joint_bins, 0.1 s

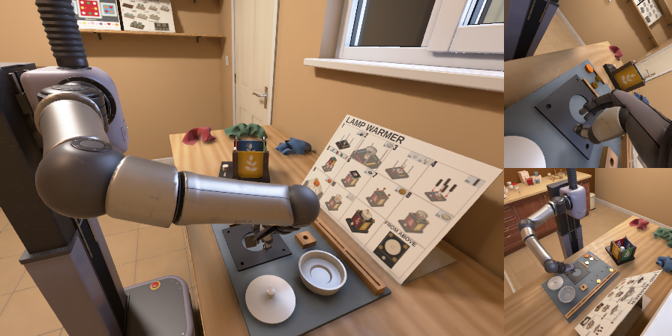R joints 85 81 77 82 -49 -75 -101, 406 -359 52, 0 1 -100, -1 100 1, 15, tips 13 25 104, 20 53 106, 5 53 105, -8 34 55. Torso joints 821. Base. Camera 232 -715 458, 33 82 -47, 93 -36 2

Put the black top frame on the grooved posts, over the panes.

128 128 128 128 128 128 128 49 128 128 128 128 128 128 128 128 128 128 128 128 128 128 128 128
